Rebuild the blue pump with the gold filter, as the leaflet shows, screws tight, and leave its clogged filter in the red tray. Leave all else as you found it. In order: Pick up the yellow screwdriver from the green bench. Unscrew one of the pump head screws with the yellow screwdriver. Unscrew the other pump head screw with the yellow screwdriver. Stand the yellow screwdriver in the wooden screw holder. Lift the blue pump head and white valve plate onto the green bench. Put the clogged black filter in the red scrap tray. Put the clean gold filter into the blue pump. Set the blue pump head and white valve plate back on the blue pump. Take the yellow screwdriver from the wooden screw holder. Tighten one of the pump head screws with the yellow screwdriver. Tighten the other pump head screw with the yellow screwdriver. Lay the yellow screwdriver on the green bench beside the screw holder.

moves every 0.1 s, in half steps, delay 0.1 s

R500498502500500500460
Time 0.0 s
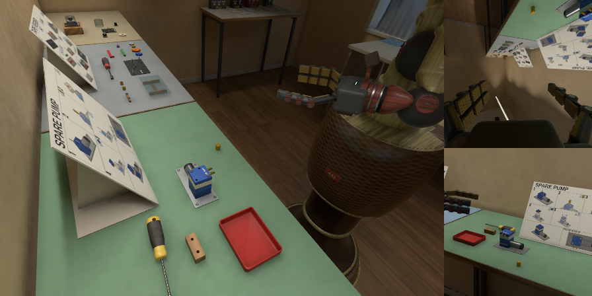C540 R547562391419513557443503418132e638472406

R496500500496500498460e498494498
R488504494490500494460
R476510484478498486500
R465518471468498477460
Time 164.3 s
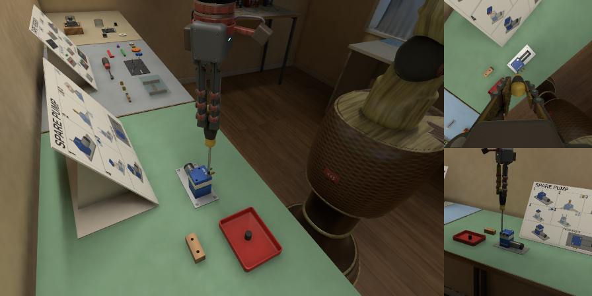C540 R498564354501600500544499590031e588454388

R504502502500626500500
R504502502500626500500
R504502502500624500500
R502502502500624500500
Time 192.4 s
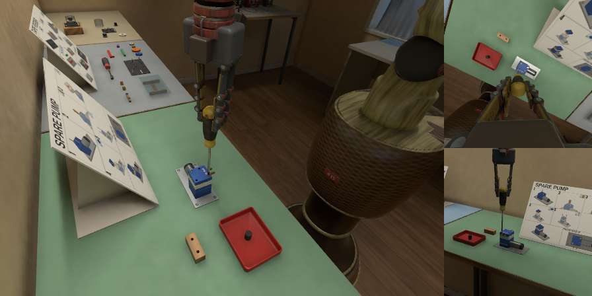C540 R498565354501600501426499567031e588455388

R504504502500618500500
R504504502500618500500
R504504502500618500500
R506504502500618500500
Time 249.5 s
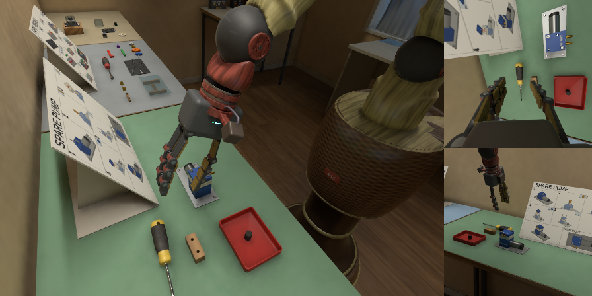C540 R485585327464591481585541534058e586462380

hold
hold
hold
hold
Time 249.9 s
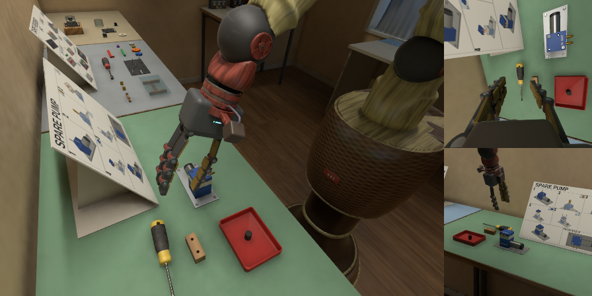C540 R485586327464591481585540534058e587462380

R502496504
hold
R500498504
hold
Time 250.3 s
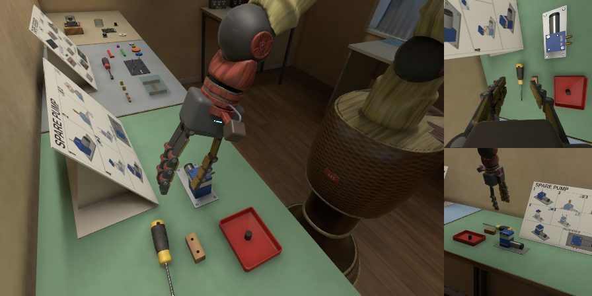C540 R485586327464591481585540534058e586462380

hold
hold
hold
hold
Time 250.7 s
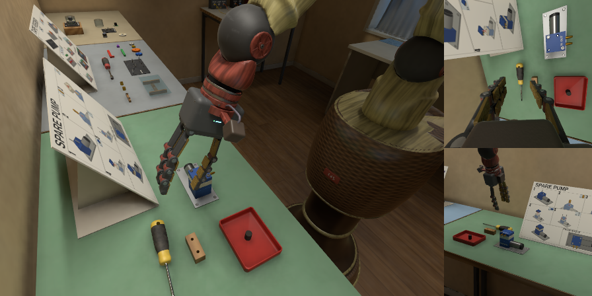C540 R485586327464591481585540534058e586462380

done
